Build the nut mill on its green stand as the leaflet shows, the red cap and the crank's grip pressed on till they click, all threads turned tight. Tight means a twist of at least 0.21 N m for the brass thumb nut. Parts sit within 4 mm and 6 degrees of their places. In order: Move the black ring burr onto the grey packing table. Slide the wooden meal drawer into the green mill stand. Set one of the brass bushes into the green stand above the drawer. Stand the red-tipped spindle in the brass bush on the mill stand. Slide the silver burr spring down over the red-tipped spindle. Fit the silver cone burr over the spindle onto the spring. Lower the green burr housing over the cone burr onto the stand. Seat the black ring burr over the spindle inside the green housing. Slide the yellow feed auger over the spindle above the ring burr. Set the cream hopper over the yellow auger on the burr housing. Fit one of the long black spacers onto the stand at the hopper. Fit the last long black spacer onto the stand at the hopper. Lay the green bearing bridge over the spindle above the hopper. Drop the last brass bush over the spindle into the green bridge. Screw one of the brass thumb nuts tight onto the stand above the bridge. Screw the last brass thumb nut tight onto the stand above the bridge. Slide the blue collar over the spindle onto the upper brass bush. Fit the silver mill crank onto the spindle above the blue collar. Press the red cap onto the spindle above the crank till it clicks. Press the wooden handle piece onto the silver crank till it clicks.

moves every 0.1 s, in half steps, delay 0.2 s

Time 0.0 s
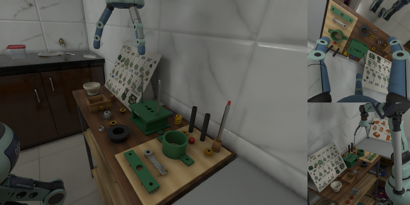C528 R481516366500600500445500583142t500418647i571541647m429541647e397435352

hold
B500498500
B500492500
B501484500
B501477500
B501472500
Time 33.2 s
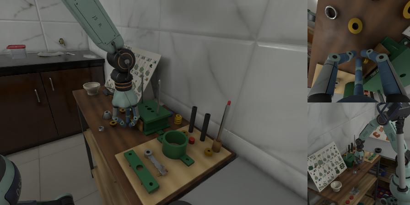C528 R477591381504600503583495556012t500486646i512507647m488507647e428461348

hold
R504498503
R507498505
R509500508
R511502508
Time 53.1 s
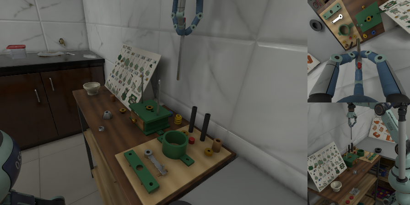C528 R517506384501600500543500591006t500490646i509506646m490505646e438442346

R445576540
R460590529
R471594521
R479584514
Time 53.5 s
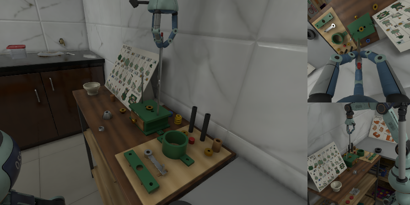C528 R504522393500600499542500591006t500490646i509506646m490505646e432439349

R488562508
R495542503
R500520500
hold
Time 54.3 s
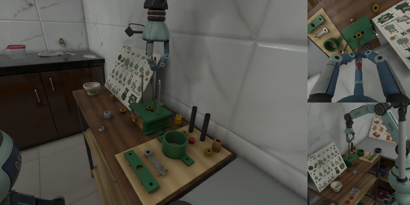C528 R501537395500600500542500591006t500490646i509506646m490505646e434441351

hold
hold
hold
R498500500
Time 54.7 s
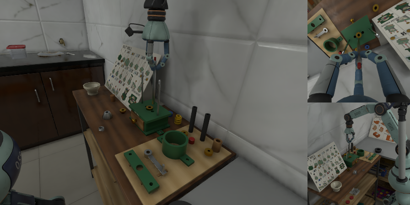C528 R501537395500600500542500591006t500490646i509506646m490505646e434441351

R494504499
R492506498502498500500
R492504498
R490504498
R490506500
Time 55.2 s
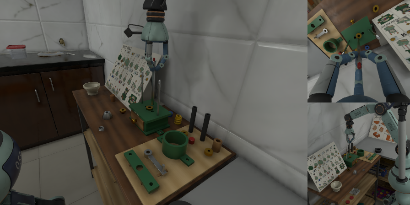C528 R500538395500600501542499591006t500490646i509506646m490505646e433441351

R490506500
R492506498
R496508499502500500500
R500508500
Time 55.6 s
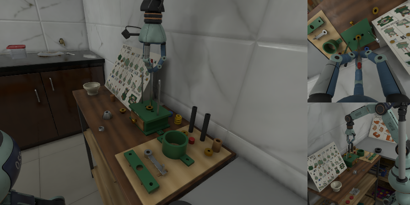C528 R498540395500600501542499591006t500490646i509506646m490505646e432440351

R500506500
R500504500
R500502500
R500504500
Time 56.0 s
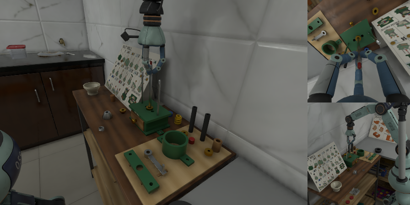C528 R498541395500600502542499591006t500490646i509506646m490505646e433440351

R500508500
R500510500
R500510500
R500510500
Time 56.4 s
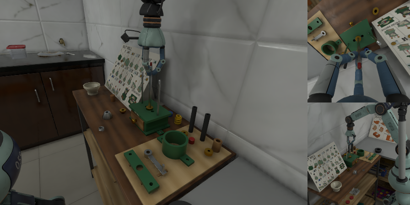C528 R498543395500600502542499591006t500490646i509506646m490505646e433441351

R500510500
R500510500
hold
R500502500
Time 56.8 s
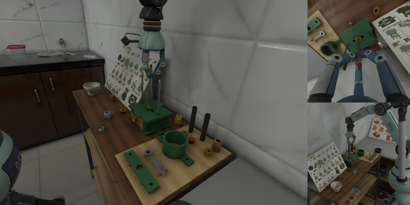C528 R498545395500600502542499591006t500490646i509506646m490505646e434441352

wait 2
Rt500511494i484490489m515491491
Rt500505498i493496496m506496497
Rt500499500i501500500m499500500
Rt500497500i502501500m498502500
Rt500496500i504502500m496502500
Rt500491500i508505500m492505500
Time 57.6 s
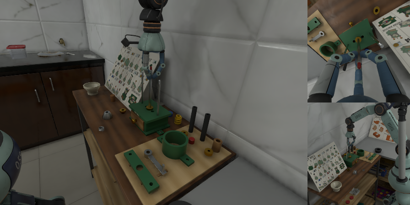C528 R498546395500600502542499591009t500489647i511507647m489506647e434441352

Ri507504500m494504500
hold
Rm499501500
hold
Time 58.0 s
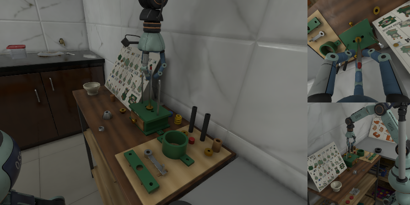C528 R498546395500600502542499591025t500480647i517510647m482510646e434441352

hold
R500482500i500499500
R500462500
R498442498
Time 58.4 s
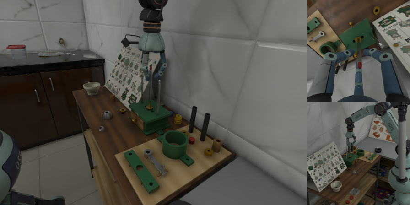C528 R498545395500600502542499591027t500479647i518511647m482511646e434441351

R497432495t500495500i504502500m496502500
R488450479500494500500
R475482462500488500500
R459520449500484500500
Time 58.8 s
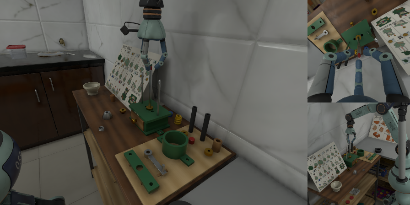C528 R497533394500600502541498591031t500476647i520511647m480511646e429437348

R447554447498482500500
R442574452498480500500
R441582458498480502500
R437584465498480502500
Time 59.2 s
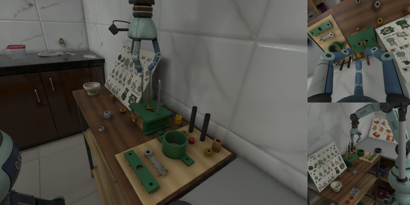C528 R488540383500600501529499596035t500474647i522512647m478513646e423433343

R432584474500480500500
R425582486500478500500
R423580495498478500500
R422580501498480500500
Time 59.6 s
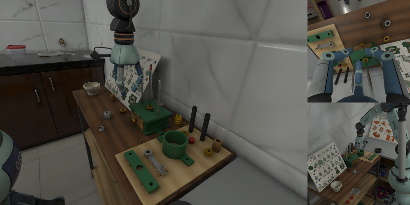C528 R473558377500600501514499599036t500474647i522513647m478513646e423433344

R422580505500480500500
R430576505500482500500
R440572503500486500500
R465556503500492502500
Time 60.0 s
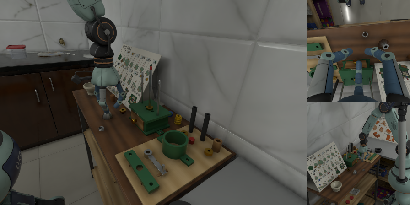C528 R456575377500600500498500600036t500474647i522513647m478513646e426437352

R487540502500496502500
R500520500
hold
hold
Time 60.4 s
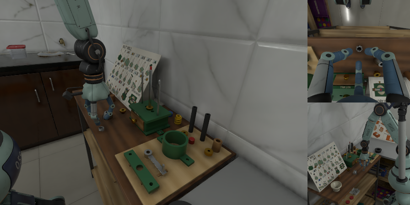C528 R450586378500600500493500600036t500474647i522513647m478513646e430442357

R500500500
hold
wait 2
R502510502
R501522504
